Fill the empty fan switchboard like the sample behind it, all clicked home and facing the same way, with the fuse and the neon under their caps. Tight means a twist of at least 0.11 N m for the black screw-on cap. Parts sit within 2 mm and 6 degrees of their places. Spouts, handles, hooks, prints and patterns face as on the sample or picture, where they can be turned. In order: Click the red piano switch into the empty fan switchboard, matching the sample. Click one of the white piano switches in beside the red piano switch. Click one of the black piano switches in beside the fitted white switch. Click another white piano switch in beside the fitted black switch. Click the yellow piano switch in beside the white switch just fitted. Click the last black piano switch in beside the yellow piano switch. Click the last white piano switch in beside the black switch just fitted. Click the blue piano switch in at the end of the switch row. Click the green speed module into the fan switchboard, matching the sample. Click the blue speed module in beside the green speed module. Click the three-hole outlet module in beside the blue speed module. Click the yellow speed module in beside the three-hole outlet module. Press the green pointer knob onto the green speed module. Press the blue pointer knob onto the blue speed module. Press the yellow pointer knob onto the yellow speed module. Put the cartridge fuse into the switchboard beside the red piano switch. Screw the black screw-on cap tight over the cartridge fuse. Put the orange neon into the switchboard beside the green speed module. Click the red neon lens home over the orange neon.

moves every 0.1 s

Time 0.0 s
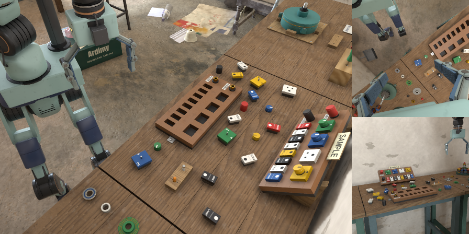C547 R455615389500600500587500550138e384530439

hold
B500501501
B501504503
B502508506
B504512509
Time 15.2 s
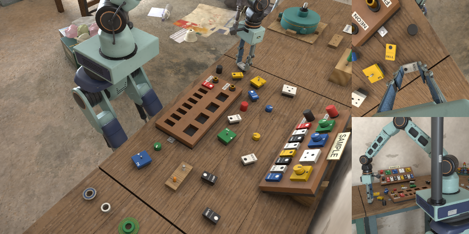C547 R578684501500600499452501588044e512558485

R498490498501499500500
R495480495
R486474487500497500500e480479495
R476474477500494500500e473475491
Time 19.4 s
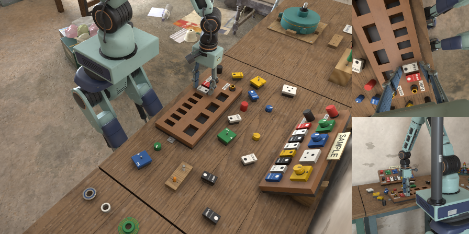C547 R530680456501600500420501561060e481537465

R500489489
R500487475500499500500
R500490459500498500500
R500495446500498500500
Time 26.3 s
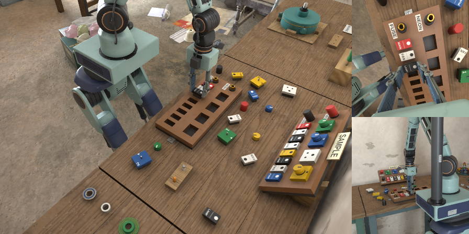C547 R524678449500600499579500439044e484537482

R500514500
R500516500
R500515500
R500515500500500500500
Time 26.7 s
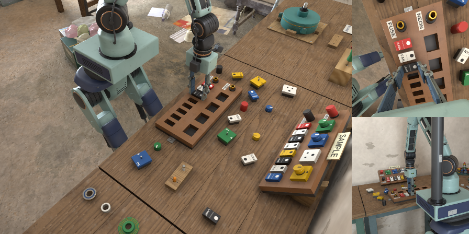C547 R524681449500600499579499439045e487538481

R500514500
R500513500
R500506500
R500499500
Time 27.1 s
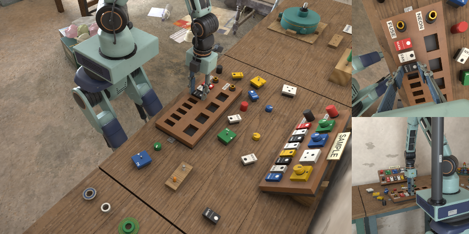C547 R524681449500600499579499439044e487538481

R500498500
hold
hold
R500498500500500500515
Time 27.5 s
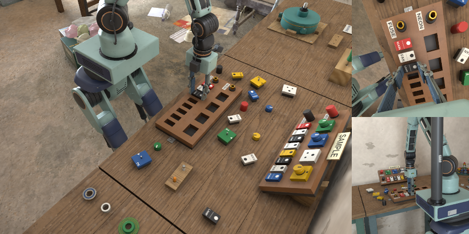C547 R524681449500600499579499439044e487538481

hold
hold
hold
R501497499500499500500
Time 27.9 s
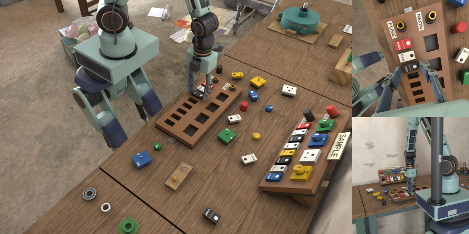C547 R524680449500600499579499439060e486538482

R503493498500498500500
R511489491500491500500
R523488480500481500500
R536490470500473500500
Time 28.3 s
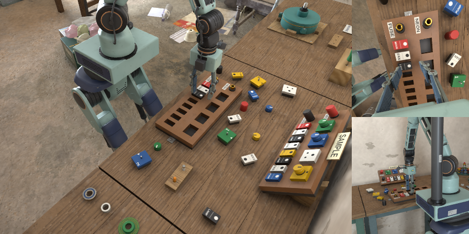C547 R530676444501600499588499452060e486538480

R544495463500467501500
R547501459500463500500
R547507460500463500500
R540508466500469499500
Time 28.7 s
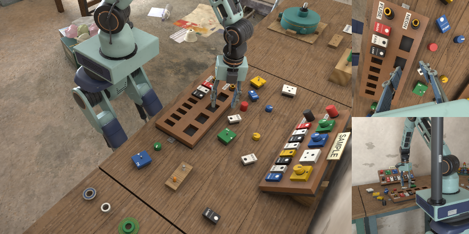C547 R549676427499600499600501502060e499547469

R528508477500479499500
R516505486500487499500
hold
hold
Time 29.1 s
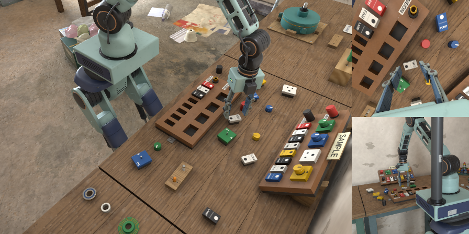C547 R557678420499600500597501524060e504553463

hold
hold
R500505500500499499500
R500510500
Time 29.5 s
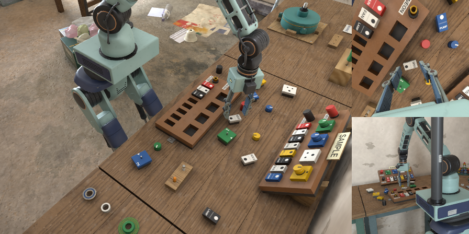C547 R557679420500600500597500524060e504552463

R500512500500499500500
R501511501
R500508501
R500505500
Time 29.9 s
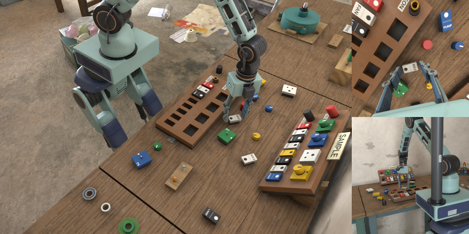C547 R557683421500600500597500525060e506554462

hold
R500501500
R500500500500500500474
hold
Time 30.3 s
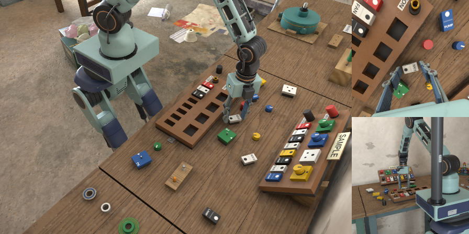C547 R557684421500600500597500525057e506555462

hold
hold
hold
hold
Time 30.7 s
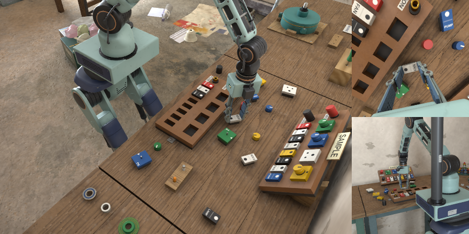C547 R557684421500600500597500525044e506555462

hold
hold
R495488503500492500500
R489475506500482500500
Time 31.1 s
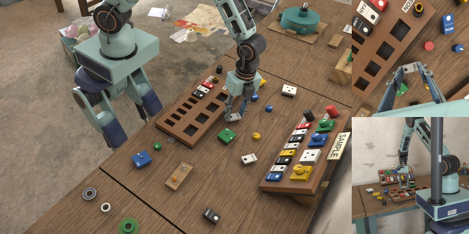C547 R556680421501600499594500533044e505553462

R480469510500468500500
R474471515500456500500
R470481517500450501500
R468491517500448501500
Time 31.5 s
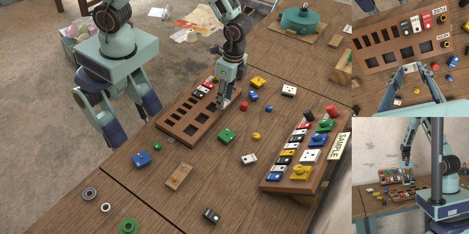C547 R544670428501600499554500584044e490542464

R469498517500448501500
R469499517500447501500
R469500517500446501500
R469500517501447501500
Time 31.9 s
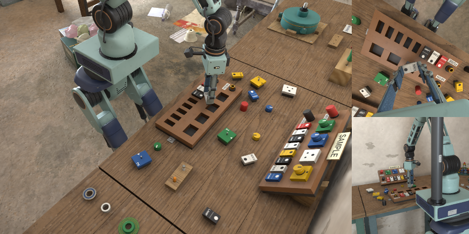C547 R531670435501600499477501597044e479536464

R469501517501448501500
R472503516500452501500
R478507512500462501500
R487509508500476500500
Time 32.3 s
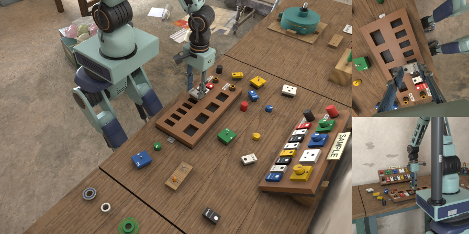C547 R520672441501600499424501566044e470533465

R494506503501488500500
R498502501
hold
hold
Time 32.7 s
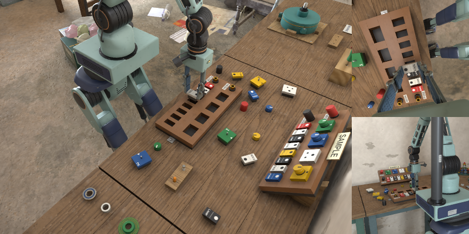C547 R519673442501600500420501560044e470533464

R500503500
R499506499
R500508499
R500508500
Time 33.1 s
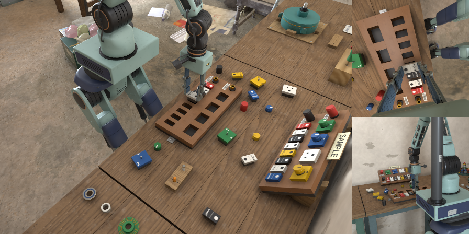C547 R519676442501600500420501561044e472534463

R500511500
R500513500
R500514500
R500515501
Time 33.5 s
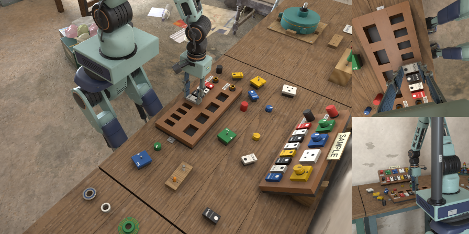C547 R519680442501600500420501561044e475536461

R500515500
R500516500
hold
R500513500
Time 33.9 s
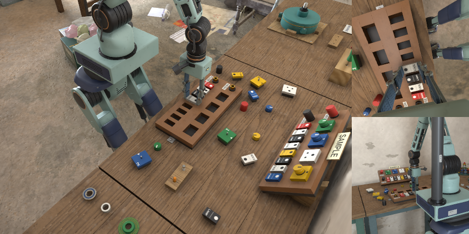C547 R519681442501600499421501561044e477536460

R500506500
R500499501e500499506
R500498501e500498506
R500497501e500499502
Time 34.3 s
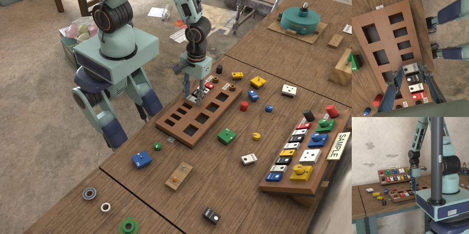C547 R519681442501600499421501561044e476536462

Re499499500
hold
R500497500500500500515
hold
hold
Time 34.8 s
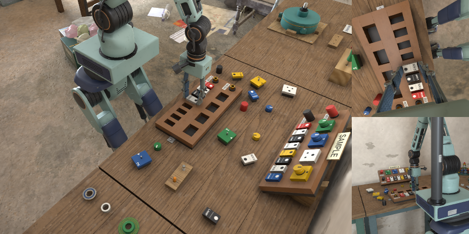C547 R519680442501600499421501561058e476536462

R500500500
R500500500500501501500
R501495502500502501500
R504490504500506500500
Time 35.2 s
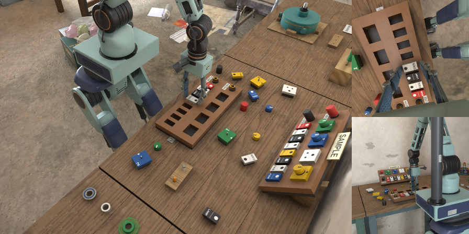C547 R520678442500600499422500563060e476536463

R513487511500518499500
R523488519500530500500
R532491527500542500500
R536495531500549500500
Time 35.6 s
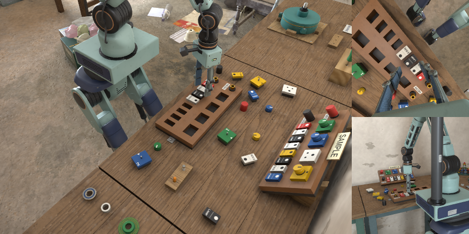C547 R530674451500600499462501592060e477535469

R537498532500552500500
R538500533500553500500
R538501533500553499500
R538500533500553499500
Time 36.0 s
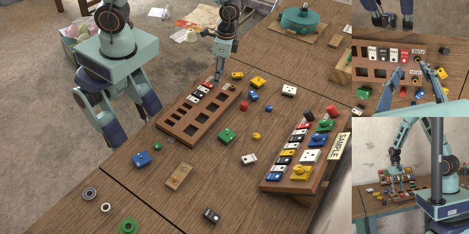C547 R547673465500600499539501592060e487539477

R538501532500553499500
R538502532500552499500
R537507532501551499500
R534510530501548499500
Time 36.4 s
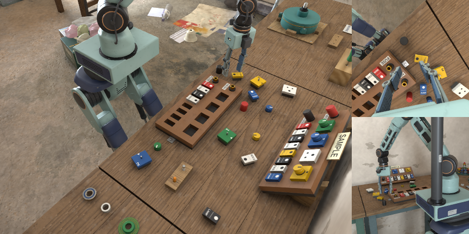C547 R563675479500600500592500540060e498545488

R526510522500536499500
R517508514500523499500
R508504506500512499500
hold
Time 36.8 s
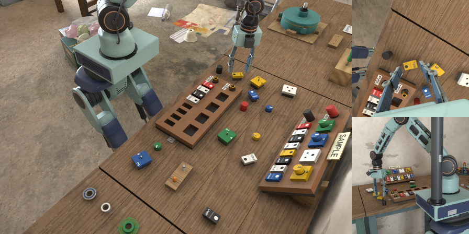C547 R570678485500600499600500510060e504551495

hold
hold
hold
R500505500
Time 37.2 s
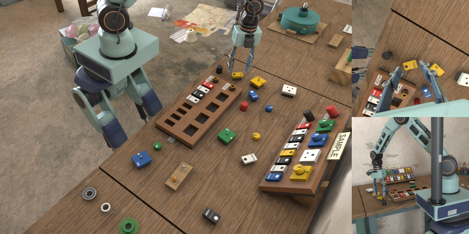C547 R570678485501600499600499510060e504551495

R500509499500499500500
R500512499
R499511500
R499508500
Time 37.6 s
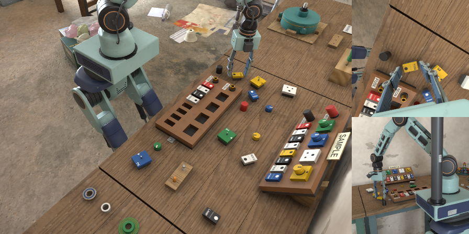C547 R570683484500600499599500511060e506553495

R500505500
hold
hold
R500500500500500500474
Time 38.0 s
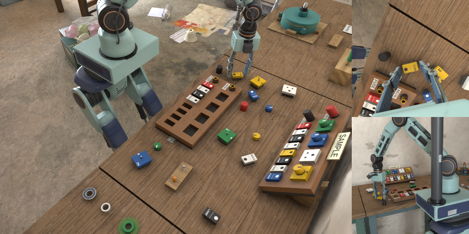C547 R570684484500600499599500511059e507553495

hold
hold
hold
hold
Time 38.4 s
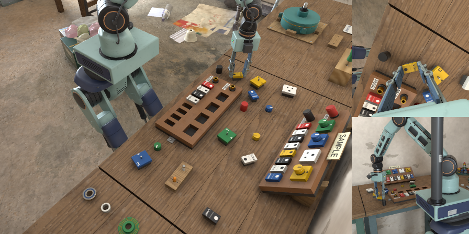C547 R570684484500600499599500511045e507553495

hold
hold
hold
R495487495500494500500
R489474489500486500500
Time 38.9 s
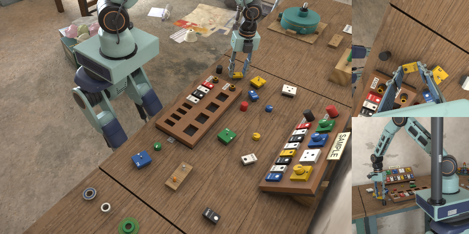C547 R569682484500600499599500514044e505552494

R478466480500473500500
R469469472500462500500
R463478467500455501500
R461488465500452501500
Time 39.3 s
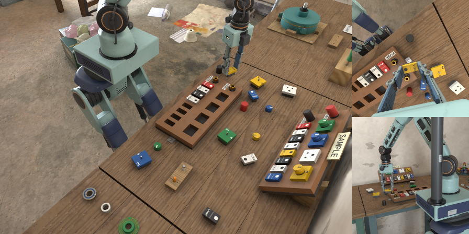C547 R556669473502600499579499562044e491541484

R460496464500451501500
R459499463500450501500
R460500463500449501500
R460501464499449501500
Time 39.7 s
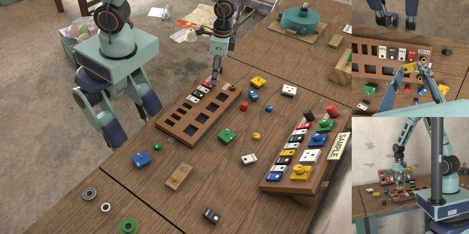C547 R539668457501600500516500599044e479535474

R460500464499450501500
R460500464500450501500
R462502466500452501500
R466506470499457500500
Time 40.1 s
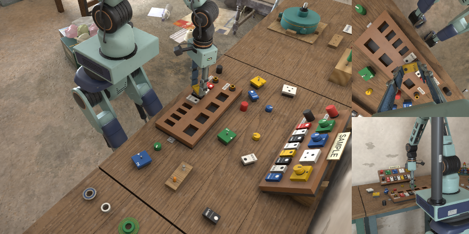C547 R522669442501600500446500584044e470533468

R475510477499468500500
R485512486500480501500
R493508494499490501500
hold
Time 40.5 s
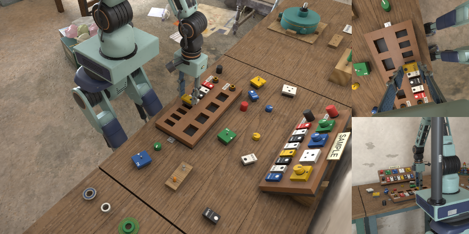C547 R514673435500600500421500561044e469533464

hold
hold
R501504499
R501507500501500500500
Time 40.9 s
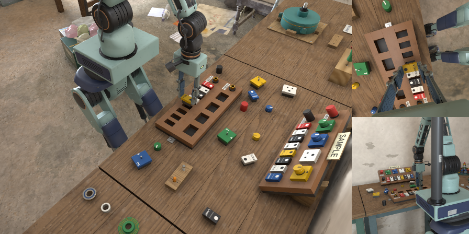C547 R514673435500600499420501561044e469533464

R501509500e509503498
R500509500
R500511500
R500513500
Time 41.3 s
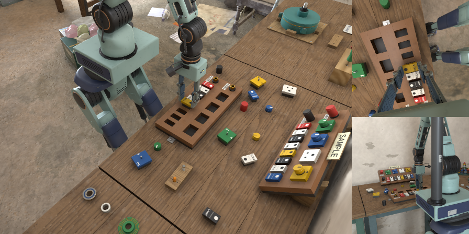C547 R514678435500600500420500561044e473535463

R500514500
R500517500
R500516500
R500518500
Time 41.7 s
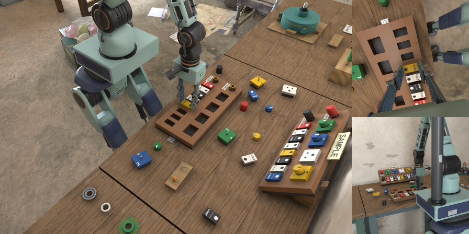C547 R514681435501600500420501561045e476536461

R500514500
R500513500
R500506500
R500499500
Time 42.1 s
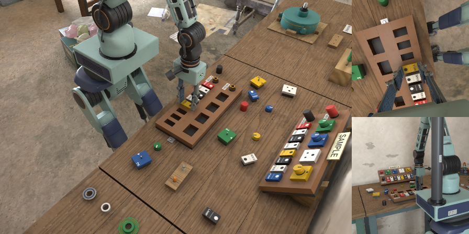C547 R514681435501600500420501561044e476536461

R500498500
hold
hold
R500497500500500500515
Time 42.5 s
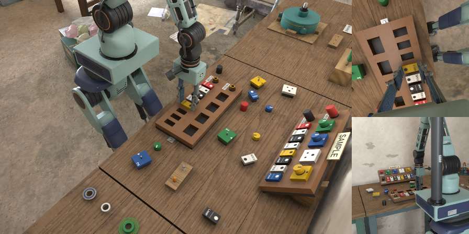C547 R514681435501600500420501561044e475536461

hold
hold
hold
hold
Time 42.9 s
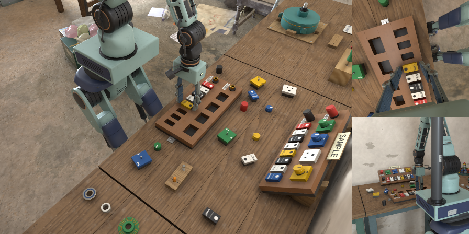C547 R514680434501600500420501561060e475536461

R500501500
R501497497
R502490490
R503487477
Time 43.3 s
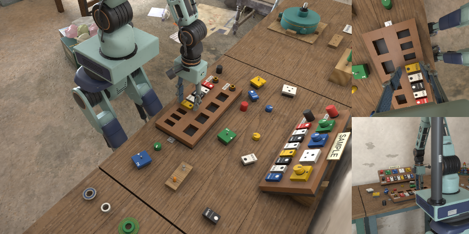C547 R514677431501600500420501560060e474535461

R505490462
R507495450
R507498444
R507500441500501500500
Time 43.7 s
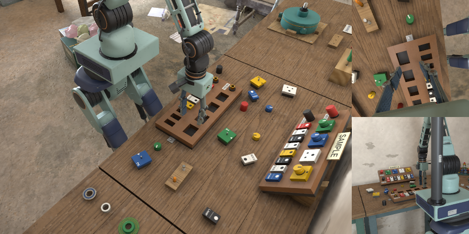C547 R517675410500600500421500561060e475538453

R508501440
R509501440
R509500440
R508500441
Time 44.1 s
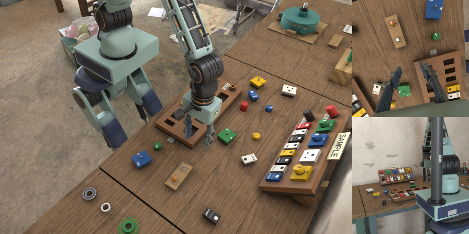C547 R520675384500600501421500561060e480547439

R508500441
R509500441
R509500440498501500500
R508500439
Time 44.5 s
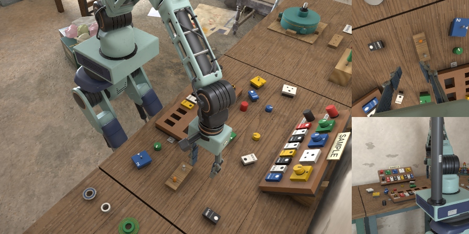C547 R523675358499600500421499562060e483560424

R509501440
R508501443
R508501446
R507504456
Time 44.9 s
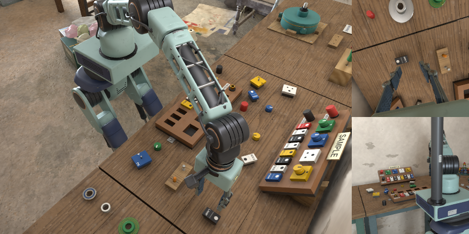C547 R526675334499600500421499562060e486581410

R505508471
R504507483
R502503493
hold
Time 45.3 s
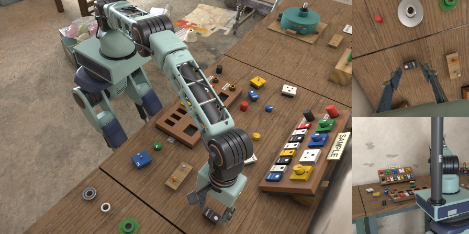C547 R527678328500600500421500562060e487594405

hold
hold
R501505500
R501509500
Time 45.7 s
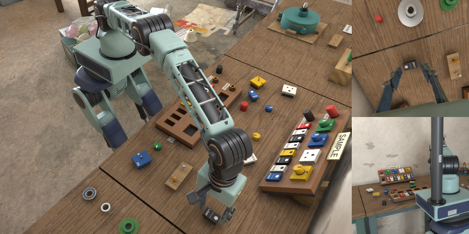C547 R527679328500600499421500562060e487593405

R501512500
R500510500
R500508500500499500500
R500505500
